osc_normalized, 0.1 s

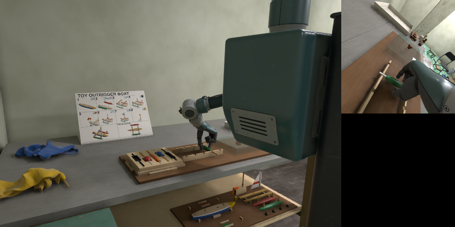R 578 -251 44, 1 -1 -100, -9 -100 0, 16, tips 16 25 124, 15 69 125, 6 43 74, -10 40 66, -21 39 59. Base. Camera -253 473 422, 83 -52 -20, -53 -85 1

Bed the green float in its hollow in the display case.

[0.001, 0.000, -0.004, 0.004, 0.007, 0.000, 0.67, 0.000, 0.000, 0.000, 0.000, 0.000, 0.000, 0.000, 0.000, 0.000, 0.000, 0.000, 0.000, 0.000, 0.000, 0.000, 0.000, 0.000, 0.000]
